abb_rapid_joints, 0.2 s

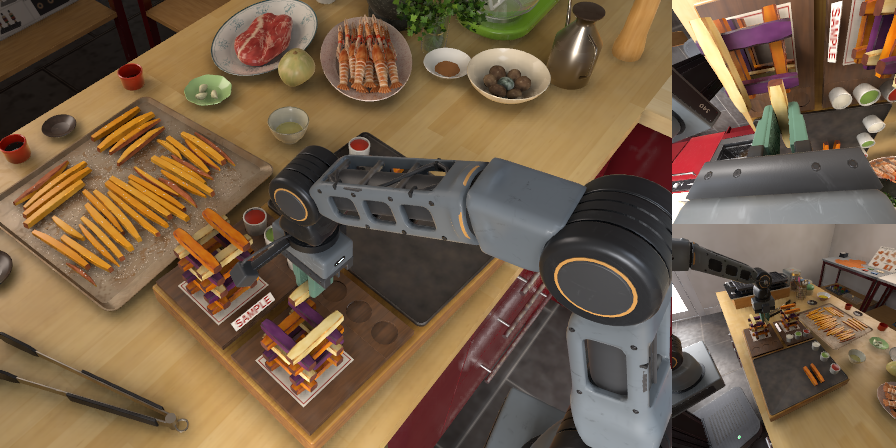R joints 5 11 105 0 64 -80, 472 -34 194, 0 0 -100, 97 -25 0, 14. Torso joints 535. Camera 196 384 930, 31 -54 -78, -87 -49 -1
MoveAbsJ [4.8,11.2,105.1,0.1,63.8,-80.4], vmax, fine, tool0;
g_MoveTo 14.4;
Set_torso [534.6];

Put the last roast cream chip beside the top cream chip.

MoveAbsJ [-0.1,12.5,102.2,0.6,65.4,-75.7], vmax, fine, tool0;
g_MoveTo 12.4;
